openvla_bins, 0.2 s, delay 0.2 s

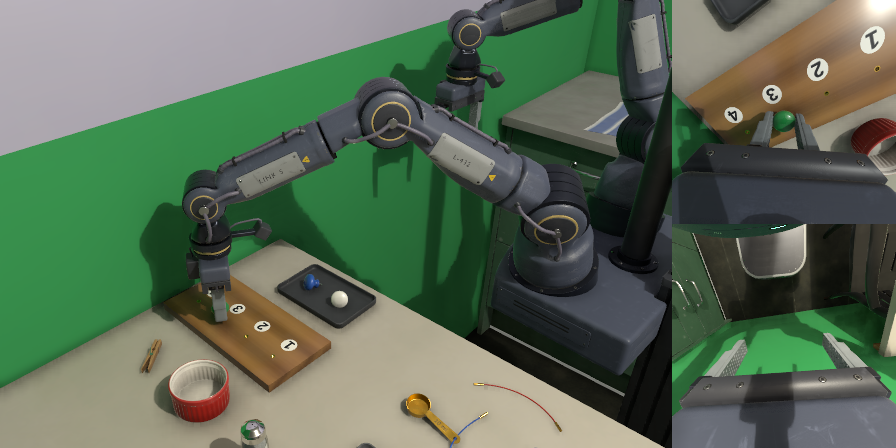R 260 -193 1324, 1 85 52, -73 36 -58, 110. L -206 147 1082, 1 86 52, 22 50 -84, 31. Camera 727, -1 -85 -52

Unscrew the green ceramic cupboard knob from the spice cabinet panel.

128 128 128 128 128 128 255 128 128 128 128 50 80 60
